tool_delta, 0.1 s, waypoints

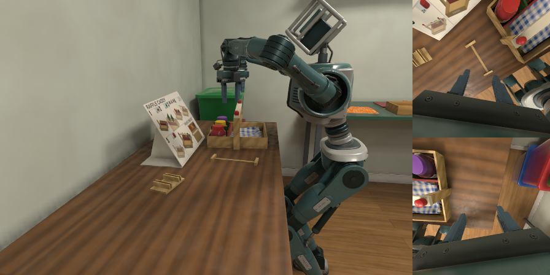R 216 217 1706, -2 100 -1, -12 0 99, 68. L 97 181 1108, -1 100 2, 89 0 46, 50. Base. Camera 1248, -1 30 96, 100 3 0

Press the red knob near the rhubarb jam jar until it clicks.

R500500500500500499500 L476476488501499492500 B500500500
